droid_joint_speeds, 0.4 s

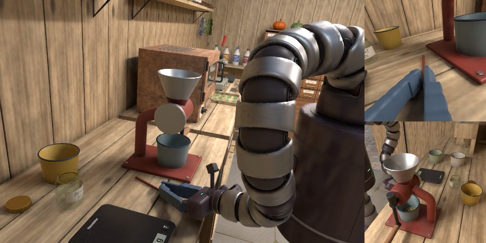R joints -24 35 -26 29 -86 29 36, 486 30 19, 91 -34 -24, -35 -94 0, 6. Torso joints 378. Camera 272 741 522, 23 -91 -35, -96 -27 9

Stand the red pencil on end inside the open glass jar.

[-0.08, -0.10, -0.16, 0.06, 0.11, -0.16, 0.27, 1.00, 0.000]
